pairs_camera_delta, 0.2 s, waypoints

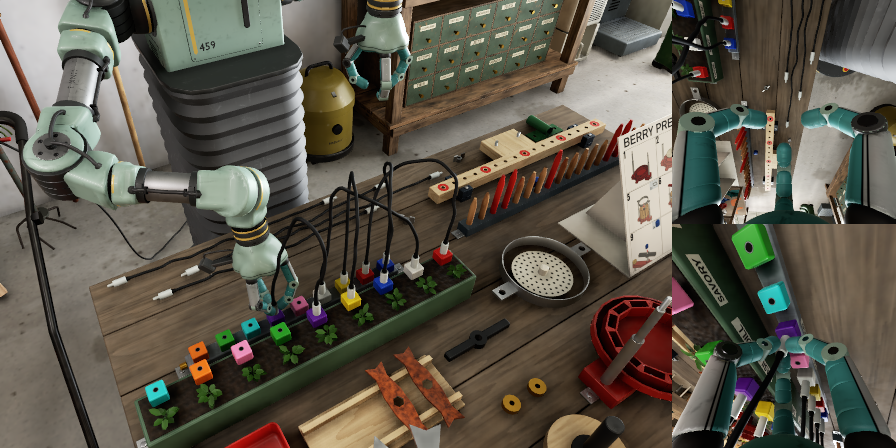R -114 147 898, 17 84 51, 35 -54 77, 7, tips 0 -13 144, 9 5 144, -10 5 144. L 81 -255 937, 0 72 70, -91 -29 29, 42, tips 0 29 133, 25 -14 133, -25 -14 133. Base. Camera 802, 0 -72 -70

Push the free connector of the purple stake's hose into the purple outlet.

R: position x=-2 y=+12 z=+12 rotation rx=+0.4 ry=-0.2 rz=+0.3 grip=+16 thumb thumb_x=+0 thumb_y=+25 thumb_z=-16 index index_x=-30 index_y=-17 index_z=-26 middle middle_x=+31 middle_y=-17 middle_z=-27 | L: position x=+0 y=+1 z=+0 rotation rx=+0.1 ry=+0.0 rz=+0.0 grip=-1 thumb thumb_x=+0 thumb_y=+0 thumb_z=+0 index index_x=+0 index_y=+0 index_z=+0 middle middle_x=+0 middle_y=+0 middle_z=+0 | base forward=+0 left=+0 turn_left=+0.0
